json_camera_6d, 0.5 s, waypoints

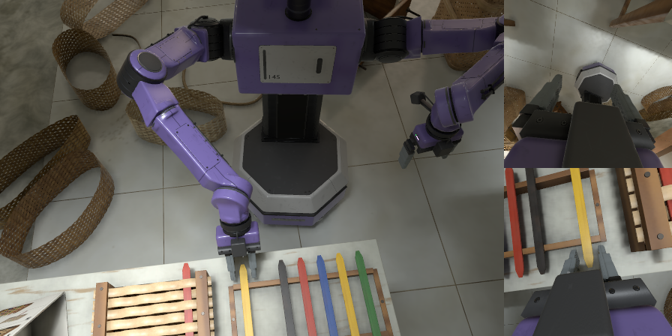R -21 244 1023, 10 89 44, -99 12 -1, 38. L 417 -28 1059, 5 48 88, -97 24 -7, 94. Base. Camera 1835, -5 -48 -88
{"right": {"position": [-0.021, 0.244, 1.023], "rotation": [0.057, 0.439, -0.897, -0.993, 0.118, -0.006], "gripper": 0.038}, "left": {"position": [0.417, -0.028, 1.059], "rotation": [0.243, 0.847, -0.473, -0.969, 0.236, -0.074], "gripper": 0.094}, "base": [0.000, 0.000, 0.000]}

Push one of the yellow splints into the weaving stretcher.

{"right": {"position": [-0.021, 0.244, 1.024], "rotation": [0.057, 0.438, -0.897, -0.993, 0.119, -0.005], "gripper": 0.000}, "left": {"position": [0.417, -0.028, 1.059], "rotation": [0.243, 0.847, -0.473, -0.969, 0.236, -0.074], "gripper": 0.094}, "base": [0.000, 0.000, 0.000]}
